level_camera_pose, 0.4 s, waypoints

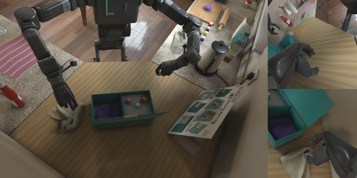R -218 828 407, 0 100 0, 58 0 -81, 41, tips 15 19 125, 24 75 125, 7 75 125, -10 40 66, -21 39 59. L 298 865 666, 0 100 0, 100 0 -4, 46, tips 15 -16 124, 24 -77 125, 6 -77 125, -10 -40 66, -21 -39 60. Base. Camera 988, 10 85 52, 99 -12 0
R445707352500600500558500419041t500500500i500500500m500500500r500500500l500500500 L575716417500600500600500496046t500500500i500500500m500500500r500500500l500500500 B500500500

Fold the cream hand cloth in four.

R416725352501600500591499458041i500499500l500501500 L574716417500600500600500496046t500499500r500501499l500500499
